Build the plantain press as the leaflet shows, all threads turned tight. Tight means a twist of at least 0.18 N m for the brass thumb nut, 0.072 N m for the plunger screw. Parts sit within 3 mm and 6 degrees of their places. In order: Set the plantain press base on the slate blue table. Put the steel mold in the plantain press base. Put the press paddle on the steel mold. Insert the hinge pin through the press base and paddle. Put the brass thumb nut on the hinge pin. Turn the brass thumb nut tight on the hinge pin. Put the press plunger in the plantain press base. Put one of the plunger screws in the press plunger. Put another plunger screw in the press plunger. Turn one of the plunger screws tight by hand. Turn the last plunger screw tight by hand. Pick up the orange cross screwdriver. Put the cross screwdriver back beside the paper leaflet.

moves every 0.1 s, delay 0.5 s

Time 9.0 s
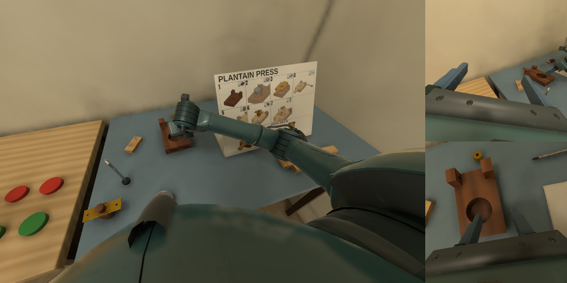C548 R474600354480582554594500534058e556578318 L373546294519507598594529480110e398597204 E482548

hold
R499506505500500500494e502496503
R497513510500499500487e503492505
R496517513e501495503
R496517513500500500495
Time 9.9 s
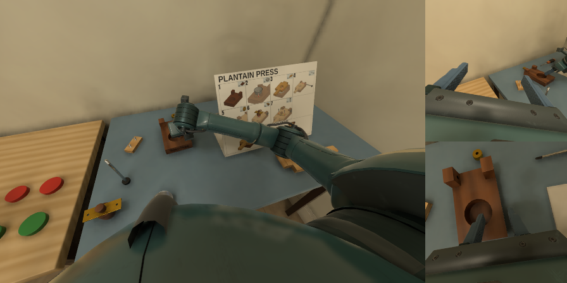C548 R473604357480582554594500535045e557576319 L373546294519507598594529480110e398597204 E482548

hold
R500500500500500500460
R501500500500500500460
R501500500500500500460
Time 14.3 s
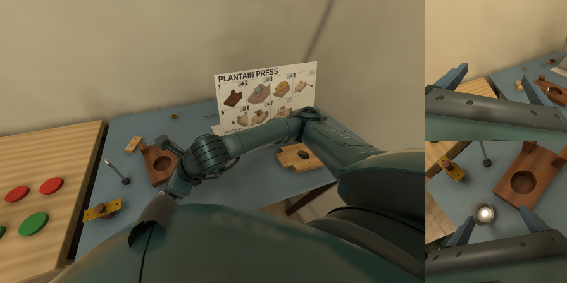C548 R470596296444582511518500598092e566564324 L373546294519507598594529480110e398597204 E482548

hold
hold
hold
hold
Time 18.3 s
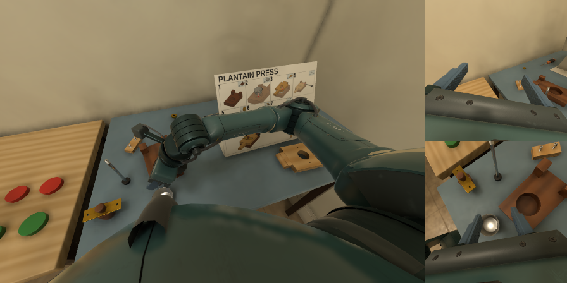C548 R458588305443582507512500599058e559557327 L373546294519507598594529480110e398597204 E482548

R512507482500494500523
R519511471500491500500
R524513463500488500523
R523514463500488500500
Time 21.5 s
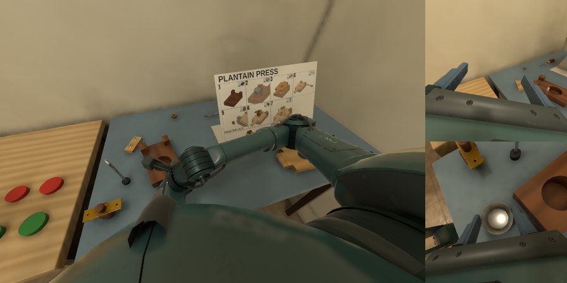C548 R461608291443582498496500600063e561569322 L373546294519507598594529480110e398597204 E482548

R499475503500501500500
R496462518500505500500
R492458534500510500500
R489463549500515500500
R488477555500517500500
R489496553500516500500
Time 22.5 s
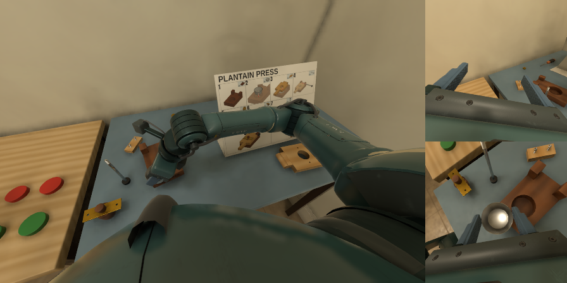C548 R458589306443582507512500599063e559560326 L373546294519507598594529480110e398597204 E482548

hold
hold
hold
hold
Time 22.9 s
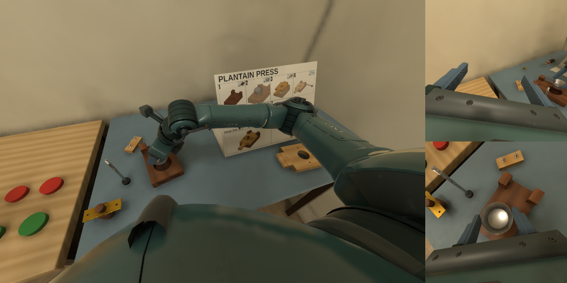C548 R455594322445582516527500596063e558560326 L373546294519507598594529480110e398597204 E482548

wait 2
R500507500500500501500
R500514500
R500517500
R500516500501500500500
R500514500
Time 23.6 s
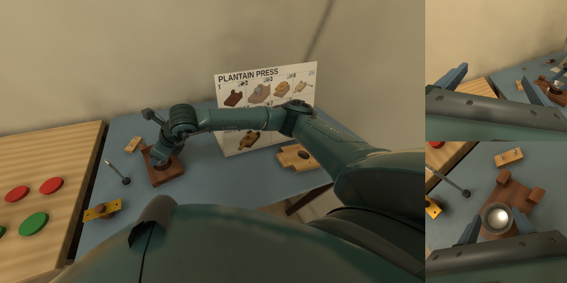C548 R455595322445582516528500596063e558561326 L373546294519507598594529480110e398597204 E482548

R500511499
R500506500
R500502500500500500513
hold
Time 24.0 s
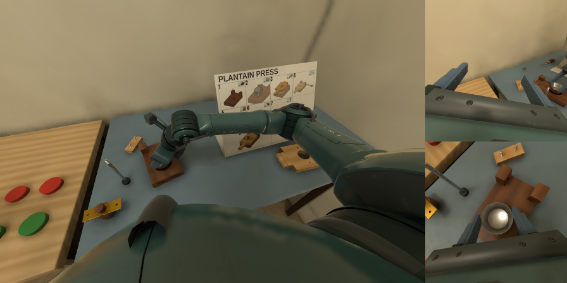C548 R455601322445582516528500596063e559564324 L373546294519507598594529480110e398597204 E482548

R500500500
hold
hold
hold
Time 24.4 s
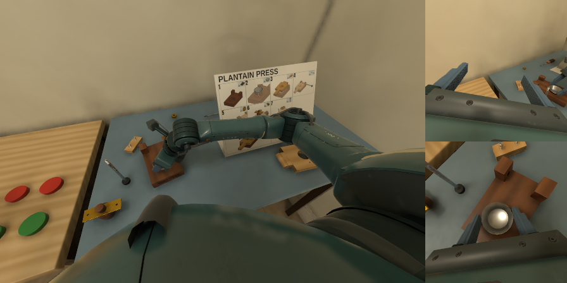C548 R455604322445582517528499596063e559566324 L373546294519507598594529480110e398597204 E482548

R504490499
R510480498
R524473500500499498500
R539473502500497496500
R553479505500496494500
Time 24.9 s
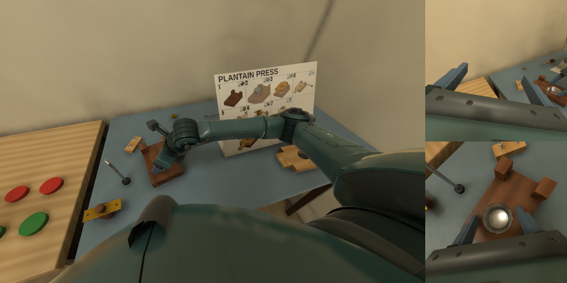C548 R455605322445582517528499596076e559566324 L373546294519507598594529480110e398597204 E482548

R560489506499495493500e552479492
R563493506499494492500e555478487
R564493507499493492497
R565493507500493492500
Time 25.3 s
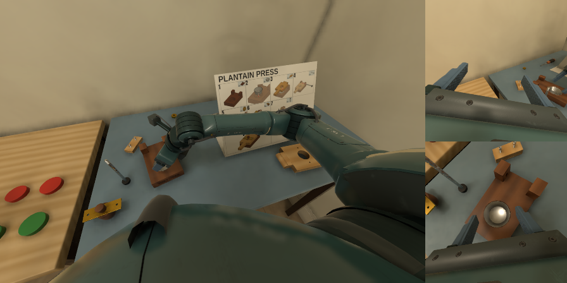C548 R462596321446583516527499596076e567560325 L373546294519507598594529480110e399597204 E482548

R566494507500494492500
R566495507499494491500
R566496507499494491500
R566498508499494492500
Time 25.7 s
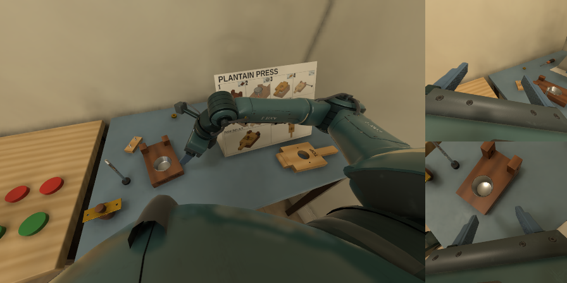C548 R483591323452587513521497598076e584553322 L373546294519507598594529480110e398597204 E482548

R565500507499494492500
R565502507500494492500
R565503507500494492497
R565505507499494492500
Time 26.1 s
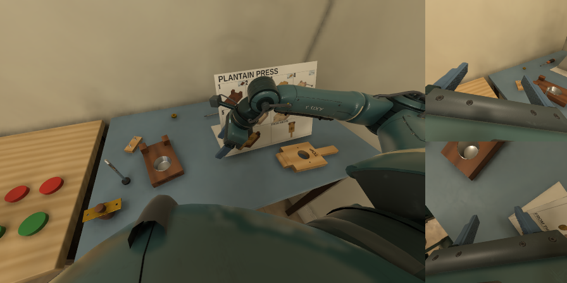C548 R514588326463592508510496599073e610544305 L373546294519507598594529480110e398597204 E482548

R565506507499494492500
R565508507500493492500
R564509507500493492500
R563511507500494492500
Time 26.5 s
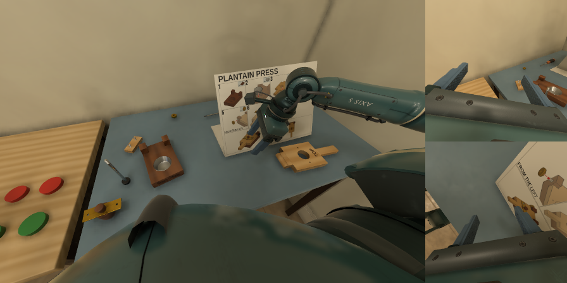C548 R541588329472596505501495600072e623538287 L373546294519507598594529480110e398597204 E482548

R564511508500494492500
R562510507500494492500e503496486
R561510507500494492500e502498489
R552510506500495493500e502499491
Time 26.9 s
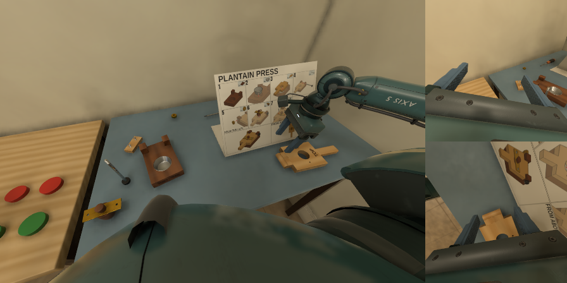C548 R568591331482598502491496600070e628533273 L373546294519507598594529480110e398597204 E482548

R541510504500496495500
R524511503500498497500
R511513502500499498500
R502510501
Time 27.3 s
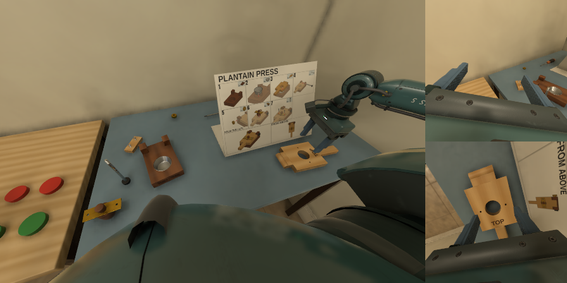C548 R595596334493600500483498598070e630531266 L373546294519507598594529480110e398597204 E482548

hold
hold
hold
hold
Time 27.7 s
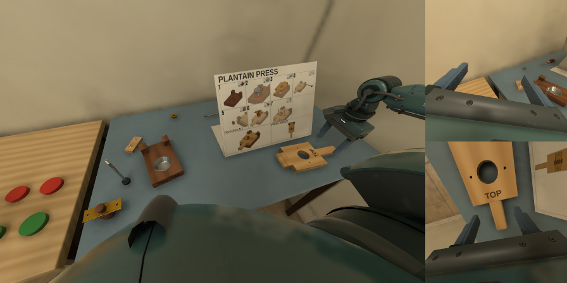C548 R609600336499600500478500598070e630530265 L373547294519507598594529480110e399597204 E482548

hold
hold
R499507500500500500491
R498515500500500500484
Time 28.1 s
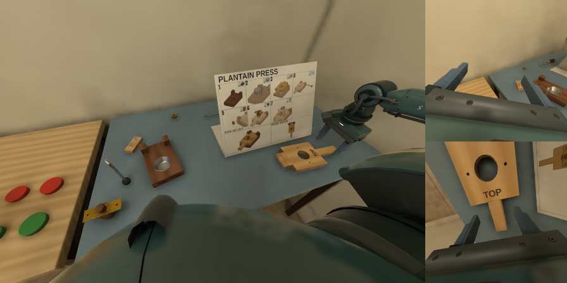C548 R610602336500600500478500597070e630531265 L373547294519507598594529480110e399597204 E482548

R498521500
R499522500500500500490
R500519500
R500514500
R500507500
hold
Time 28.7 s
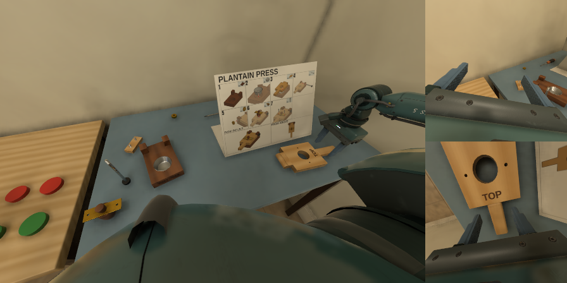C548 R609606336500600500478500597056e630531266 L373547294519507598594529480110e399597204 E482548

hold
R500500500500500500460
R500500500500500500460
R500500500500500500460
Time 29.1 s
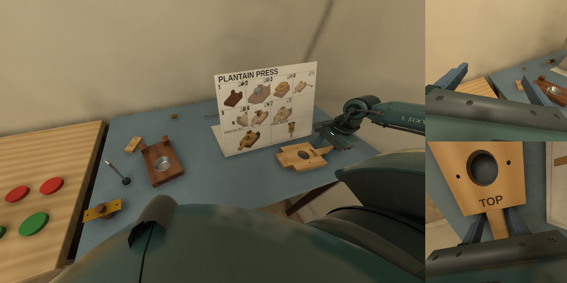C548 R609613336500600500478500597051e630532268 L373547294519507598594529480110e399597204 E482548

R500500500500500500461
hold
hold
hold
hold
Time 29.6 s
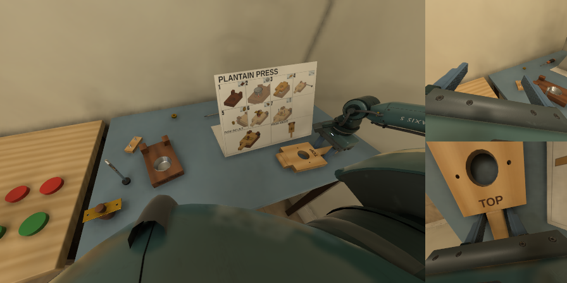C548 R609614336500600500478500597039e629532269 L373547294519507598594529480110e399597204 E482548

R500488500 L489500505
R496477498 L479500510
R478472493500503500500 L477500511
R458475487499506501500 L482500509
R444480483499507501500 L489500505
R439485481499507501500
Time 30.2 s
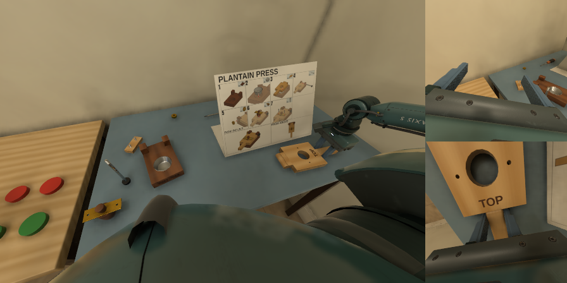C548 R609613336500600500478500597032e630532268 L373547294519507598594529480110e398596204 E482548

R437487480498508501500 L500500500
R436487480498508502500
R436488481499508502500
R435488481499508501500
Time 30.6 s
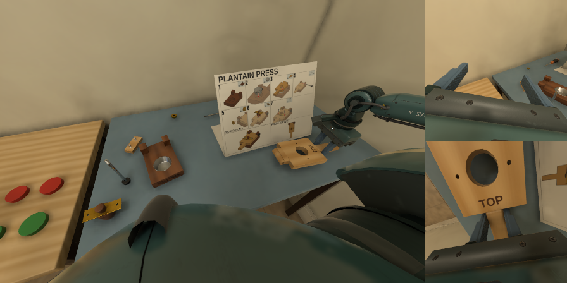C548 R598603332500600500483500599032e630531267 L365547298519507598594529479110e393593207 E482548

R435487480499508501500
R435487480499509502500e469517552
R436488481498510502500e463511554
R434490482498512502500e453512556
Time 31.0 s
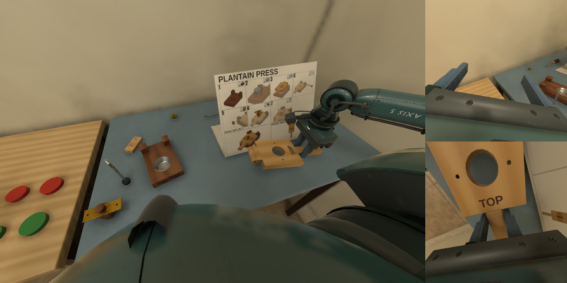C548 R572597324499600498494502600032e627535277 L364546298519507598594529480110e393593207 E482548

R434492483498514502500e443512553
R433494484498517502500
R433497485498521502500
R432499487497524502500
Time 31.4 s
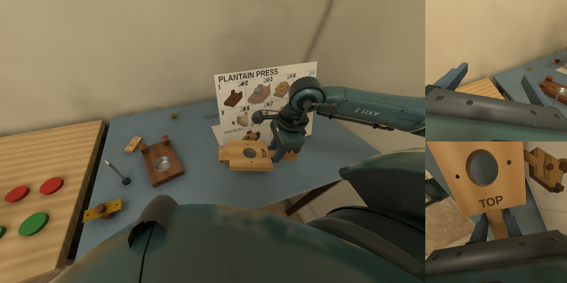C548 R545592316499600497506503600032e615542300 L364547298519507598594529480110e393593207 E482548

R432501489497526503500
R432503490497529503500
R432505491497531503500
R434506492497531503500
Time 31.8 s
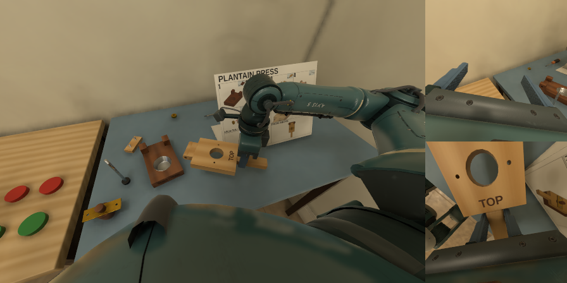C548 R521589310497600495524505597032e596546316 L364546298519507598594529480110e393593207 E482548

R443506493497527503500
R454507495498522503500
R471510498499514503500
R487512500500506502500
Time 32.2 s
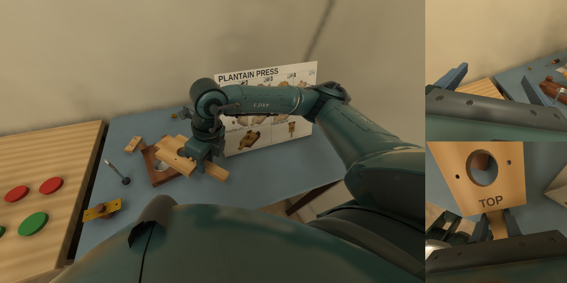C548 R493590306493600493558509581032e568549327 L364546298519507598594529480110e393593207 E482548

R497509501500502501500
hold
hold
hold
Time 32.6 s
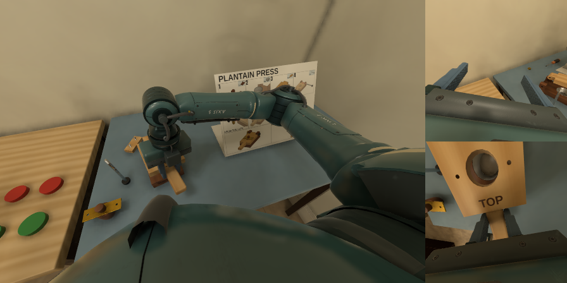C548 R469592303488599492584514552032e546552328 L364546298519507598594529480110e393593207 E482548

hold
hold
hold
R501503502501500501500
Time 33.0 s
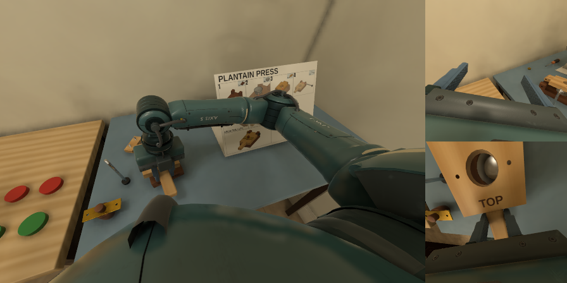C548 R465596303486599492587516547032e544554327 L364546298519507598594529480110e393593207 E482548

R502507503
R503508503
R503505503501500500500
R502504502503500497500
R501505501505500493500
R500508500505501492500
R499511500504501493500
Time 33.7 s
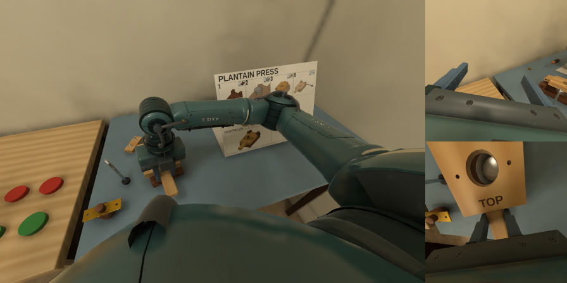C548 R466598303486599493586516548032e545556327 L364546298519507598594529480110e393593207 E482548

R500513499503500495500
R499512499502500497500
R499507500
R499502500501500500500
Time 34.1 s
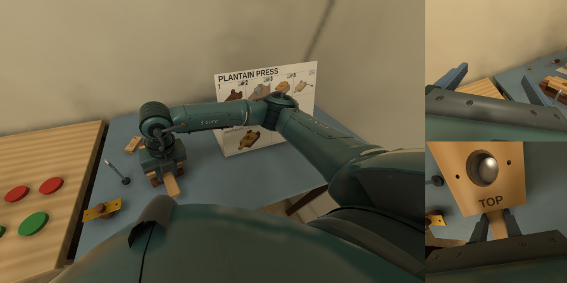C548 R466600304492600497587508548032e542555327 L364546298519507598594529480110e393593207 E482548

hold
hold
hold
hold
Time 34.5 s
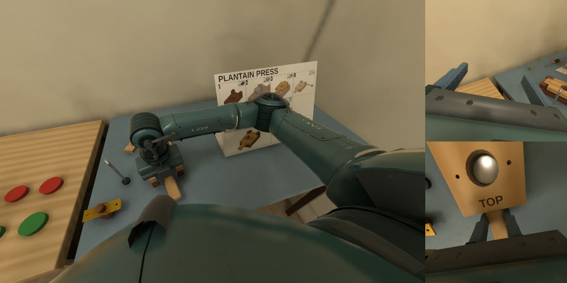C548 R466605304499600500588501548032e538556326 L364546298519507598594529480110e393593207 E482548

hold
R500500500500500500522
R500498500
R500488500
R498477499502500501509
R489468498509499506500
R480466498516497511500
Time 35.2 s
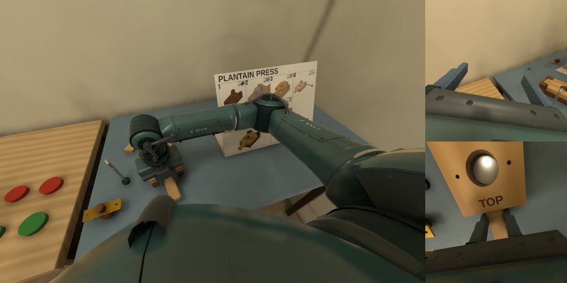C548 R466606304499600501588501548032e538556326 L364546298519507598594529480110e393593207 E482548

R472472497523496515500
R467483497526495518495
R465494496527495519500
R466502496527495519500
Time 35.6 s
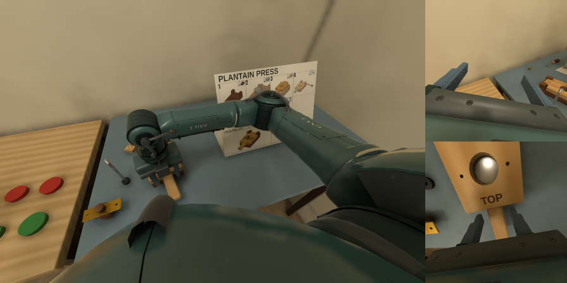C548 R466601304499600501588501548053e538553326 L364546298519507598594529480110e393593207 E482548

R467511495527495519500
R467518494528495519497e469508484
R468521494526495518500e466504481
R471521495523495516500e462494477
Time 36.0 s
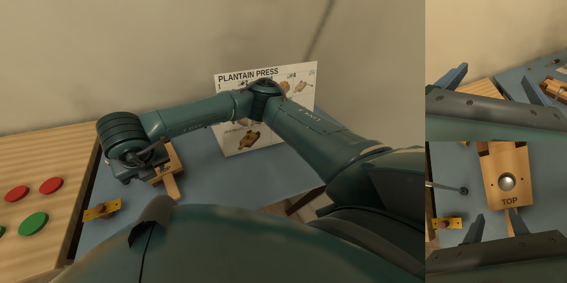C548 R455590303478593530585502553048e531545326 L364546298519507598594529480110e393593207 E482548

R478516502514497510500e471488482
R486509507506498505500e485491490
R494505507e495494497
R498502502500500500500e498497499
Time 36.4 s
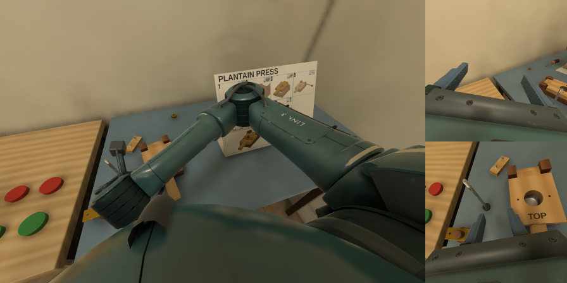C548 R441594301454566560580502560045e519546321 L364546298519507598594529480110e393593207 E482548

R500500500e500500500
hold
hold
hold
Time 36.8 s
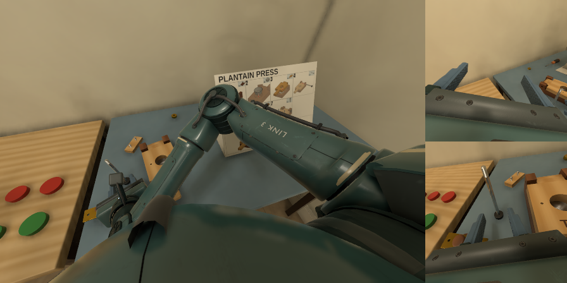C548 R431601302442542570577500564045e507543314 L364547298519507598594529480110e393593207 E482548

hold
R496504505500500500491
R491507511501500500482
R488510516e498501498
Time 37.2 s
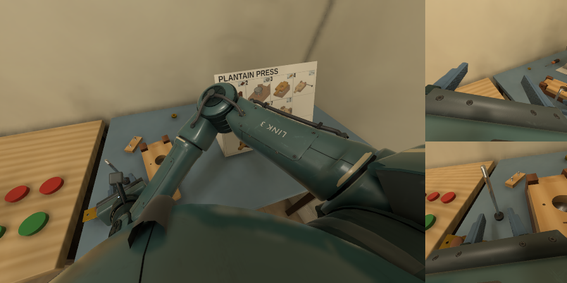C548 R431601302442542570577500564045e507543314 L364546298519507598594529480110e393593207 E482548

R487510516500500500492e496498497
R489508513
R492505509
R496503505
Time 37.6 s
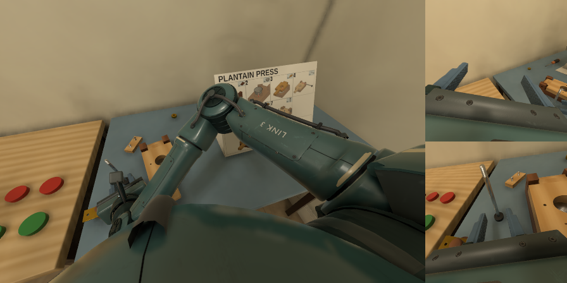C548 R430602303442542570577500564034e507543314 L364546298519507598594529480110e393593207 E482548

hold
hold
R500499500500500500478
hold
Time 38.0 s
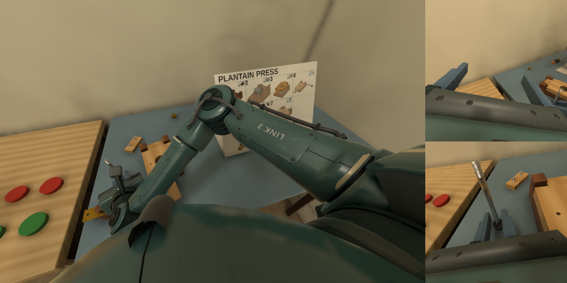C548 R425606310442542570577500564022e505544313 L364546298519507598594529480110e393593207 E482548

hold
hold
hold
hold
hold
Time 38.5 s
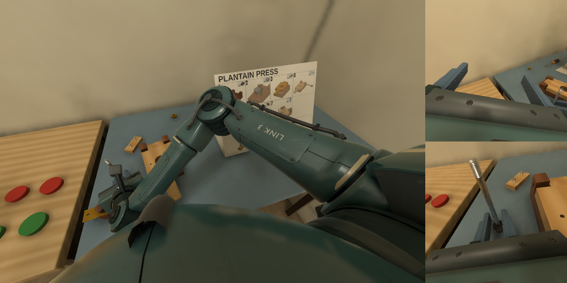C548 R425606310442542570577500564022e505544313 L364546298519507598594529480110e393593207 E482548

hold
R500489500 L509506505497502500493
R503477502500499498500 L519512511494503501479
R512466512500495490500e517462514 L531520518491505502500e500499497
R523461523501492481500e529446519 L540525523488507502473
R531464531501489474500e537440517 L547530527486509501500
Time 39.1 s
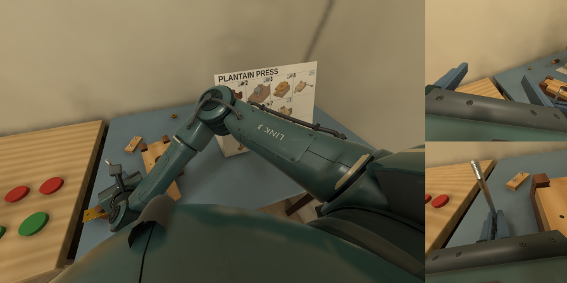C548 R425606310442542570577500564007e505544313 L364546298519507598594529480110e393593207 E482548

R535473533501487472500e541445512 L549531528485509502474
R537483534501486470500 L550532528485509502500
R538494534501486470500 L549531527485509502476
R539501535501486470500 L549531527485509501500
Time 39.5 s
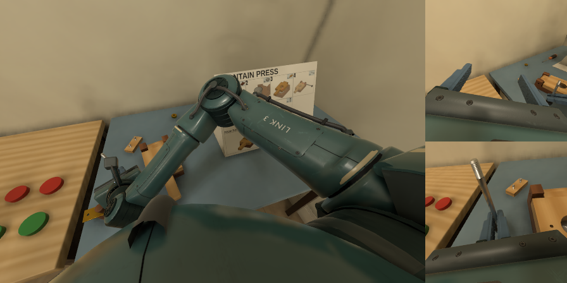C548 R427598312443545568575496566007e509536316 L371551302523515596592528474091e393593207 E482548

R540505536501487469500 L549531527485509502477
R540505536501487469500e513482496 L548531527485509502500
R539505535502486470500e509486496 L547531526485509502478
R540508536502486469500 L548530526485509502500
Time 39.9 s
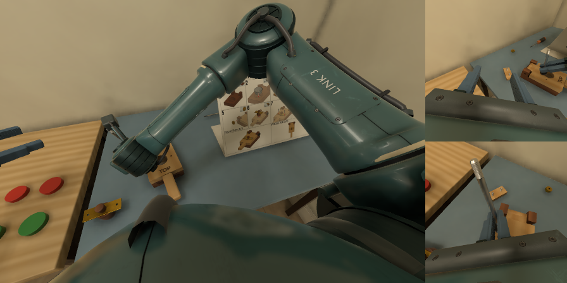C548 R443586327455568559551466579007e528510321 L394565315536537586586522454052e388589211 E482548

R541514536501486469500 L546529525485509502484
R539524535501487470500e503520510 L538526522488507501500
R537532533501487472500e505538517 L530523517491506501500
R530535528501489477500e505542516 L517519509495503501500
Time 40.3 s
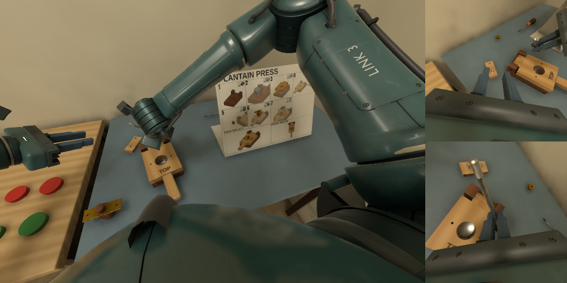C548 R457588340475581553521451585007e534504320 L413577325544553572580514441025e386587222 E482548

R523531521501492482500e500534510 L507515504
R508521509501495488500e492520503 L501509500499500500500
R496511500501497494500
L500500500
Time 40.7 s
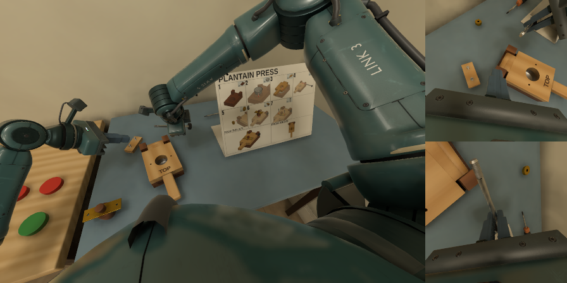C548 R474594355501586552482449584007e536505322 L432589335550568554571503430000e391587241 E482548

R498501499 L500500500
R499499500500500500500
hold
hold
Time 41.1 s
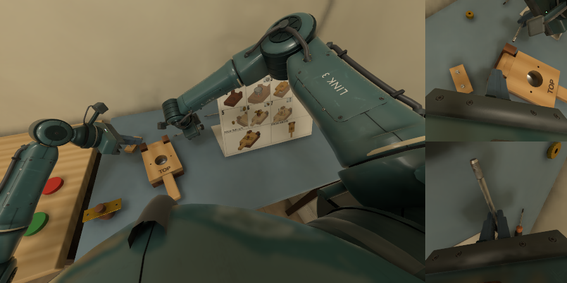C548 R484606363518583553459457580007e536519326 L437596337551571549569500428000e393588244 E482548

hold
hold
L502504500500501499500
L504508499
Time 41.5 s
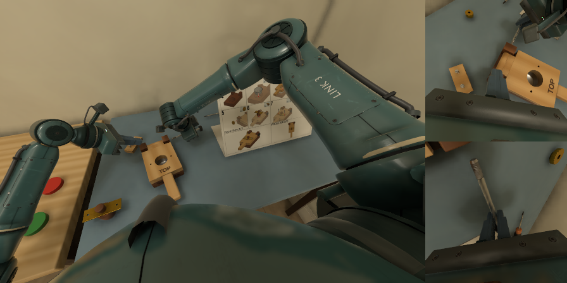C548 R482607363519582554457458580007e534520326 L437596337551571549569500428000e394589244 E482548

L504510500500501499500
L503508501
L502507501
L501507501
R500501500 L501508501
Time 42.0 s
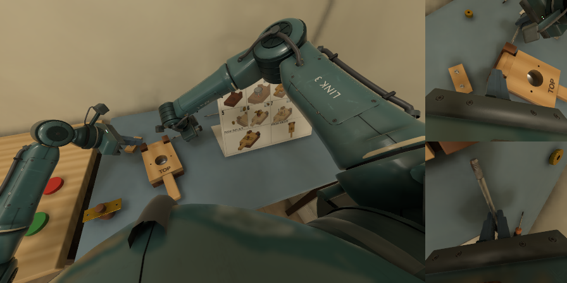C548 R482607363519582554457458580007e534520326 L437597337552571548568499427000e394589244 E482548

hold
hold
L500508499
hold
